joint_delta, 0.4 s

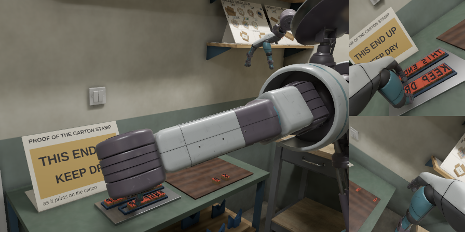R joints 21 116 18 121 100 -63 40, 561 -386 1369, 0 0 -100, 100 0 0, 119, tips 21 -14 152, 30 130 154, 6 130 155. L joints 69 81 -79 123 33 -48 65, 562 384 875, 0 0 -100, -100 0 0, 26, tips 21 -26 153, 22 -91 154, 9 -54 83. Torso joints 514. Base. Camera -314 978 1500, 72 -65 -26, -66 -75 4

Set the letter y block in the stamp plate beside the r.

R503500501499501499499500 L573418490537518379526503t500502500i500498500m500500509 T499 B500500500
